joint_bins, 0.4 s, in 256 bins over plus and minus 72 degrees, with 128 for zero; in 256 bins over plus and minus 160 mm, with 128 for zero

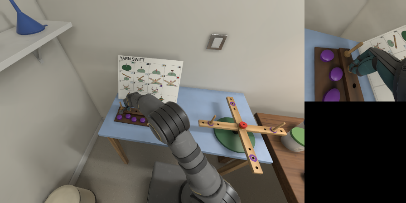R joints -53 43 -12 87 15 14 -6, 462 402 45, 0 0 -100, 77 64 0, 0, tips 13 33 104, 17 42 105, 3 49 105. Torso joints 514. Base. Camera 16 173 682, 64 11 -76, 17 -99 0

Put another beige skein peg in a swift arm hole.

131 114 126 136 127 135 127 0 128 129 127 128 126 128 128 126 127 128 128 128 128
